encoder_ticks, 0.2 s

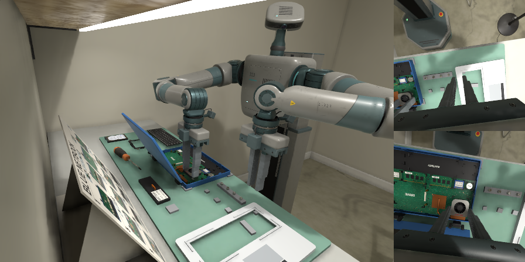R joints 80 3 -83 89 -101 96 85, 558 104 55, 0 0 -100, 0 100 0, 51. L joints 85 64 -83 125 89 -93 61, 482 334 104, 0 0 -100, 0 100 0, 20. Torso joints 666. Base. Camera 955 699 462, -54 -77 -34, -83 55 6
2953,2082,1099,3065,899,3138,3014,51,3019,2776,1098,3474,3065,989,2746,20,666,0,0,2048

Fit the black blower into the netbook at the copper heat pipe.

2952,2085,1099,3068,899,3138,3015,41,3018,2774,1098,3475,3065,989,2749,20,666,0,0,2048
